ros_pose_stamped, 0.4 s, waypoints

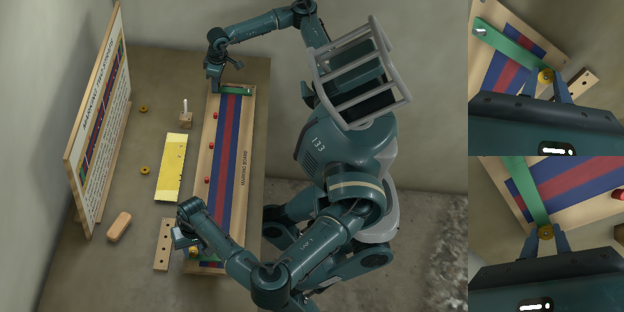R 392 -444 847, 0 0 -100, 24 97 0, 28. L 444 224 846, -1 0 -100, 95 32 -1, 28. Base. Camera 399 1006 2262, -4 -62 -78, -100 0 5
right_pose: {position: {x: 0.3921, y: -0.4437, z: 0.8467}, orientation: {x: 0.122, y: 0.993, z: -0.001, w: 0.002}}
right_gripper: {position: 0.0284}
left_pose: {position: {x: 0.4439, y: 0.2239, z: 0.8459}, orientation: {x: -0.583, y: -0.812, z: 0.002, w: 0.003}}
left_gripper: {position: 0.0285}
base: {forward: 0.0000, left: 0.0000, turn_left: 0.000}

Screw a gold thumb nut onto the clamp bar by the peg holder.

right_pose: {position: {x: 0.3921, y: -0.4447, z: 0.8480}, orientation: {x: 0.226, y: 0.974, z: -0.001, w: 0.001}}
right_gripper: {position: 0.0166}
left_pose: {position: {x: 0.4447, y: 0.2233, z: 0.8471}, orientation: {x: -0.578, y: -0.816, z: 0.001, w: 0.001}}
left_gripper: {position: 0.0169}
